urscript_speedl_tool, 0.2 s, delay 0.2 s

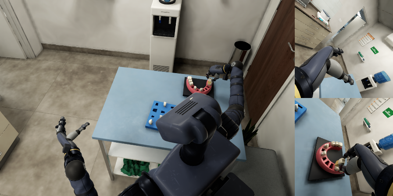R 447 1013 1075, -4 98 17, -81 -13 58, 10, tips 15 30 124, 15 65 125, 6 45 63, -10 43 56, -22 42 51. L -312 769 536, 25 5 97, 97 -5 -25, 96, tips 15 12 123, 21 -106 124, 4 -106 125, -13 -107 122, -28 -104 102. Base. Camera 1997, 1 75 66, 100 -1 0

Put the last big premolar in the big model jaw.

speedl(in_tool([0.000, 0.000, 0.000, 0.00, 0.00, 0.00]), a=5) # right
rq_move(255) # right
set_thumb([0.000, 0.000, 0.000]) # right
set_index([0.000, 0.000, 0.000]) # right
set_middle([0.000, 0.000, 0.000]) # right
set_ring([0.000, 0.000, 0.000]) # right
set_little([0.000, 0.000, 0.000]) # right
speedl(in_tool([0.000, 0.000, 0.000, 0.00, 0.00, 0.00]), a=5) # left
rq_move(0) # left
set_thumb([0.000, 0.000, 0.000]) # left
set_index([0.000, 0.000, 0.000]) # left
set_middle([0.000, 0.000, 0.000]) # left
set_ring([0.000, 0.000, 0.000]) # left
set_little([0.000, 0.000, 0.000]) # left
set_base([0.000, 0.000, 0.00])
